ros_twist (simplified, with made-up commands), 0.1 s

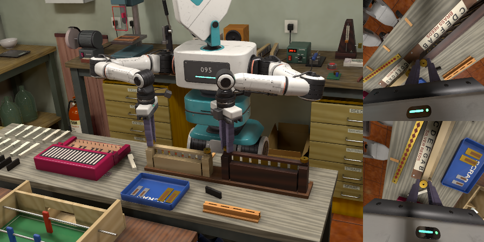R 424 -132 118, 0 0 -100, 98 20 0, 25. L 423 181 138, 0 0 -100, 57 82 0, 24. Base. Camera 1779 690 906, -81 -41 -41, -42 91 -8

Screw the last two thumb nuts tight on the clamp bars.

right_twist: {linear: {x: 0.000, y: 0.000, z: 0.000}, angular: {x: 0.00, y: 0.00, z: -0.50}}
right_gripper: {position: 0.038}
left_twist: {linear: {x: 0.000, y: 0.000, z: 0.000}, angular: {x: 0.00, y: 0.01, z: -0.47}}
left_gripper: {position: 0.038}
cmd_vel: {linear: {x: 0.000, y: 0.000}, angular: {z: 0.00}}
